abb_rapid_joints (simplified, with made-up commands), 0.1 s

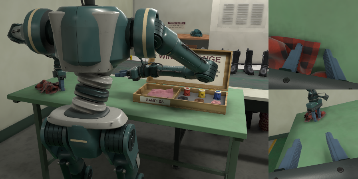R joints 40 48 -70 109 -45 23 -85, 406 -4 150, 17 97 -18, 99 -17 1, 50. L joints 84 54 -116 75 -85 59 -31, 493 401 13, 0 -1 -100, -77 -63 0, 44. Torso joints 428. Base. Camera -872 -355 493, 93 19 -31, 20 -98 0
T_ROB_R: MoveAbsJ [39.9,47.8,-69.6,108.6,-45.3,23.1,-85.3], v10, fine, tool0;
T_ROB_R: g_MoveTo 50.0;
T_ROB_L: MoveAbsJ [83.7,54.4,-115.8,74.7,-84.7,59.0,-31.2], v10, fine, tool0;
T_ROB_L: g_MoveTo 43.5;
Set_torso [428.5];
Set_base [0.0,0.0,0.0];

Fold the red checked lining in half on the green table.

T_ROB_R: MoveAbsJ [40.0,47.7,-69.6,108.5,-45.3,23.1,-85.3], v10, fine, tool0;
T_ROB_L: MoveAbsJ [83.1,54.0,-115.7,73.6,-84.3,58.8,-31.8], v50, fine, tool0;
T_ROB_L: g_MoveTo 6.0;
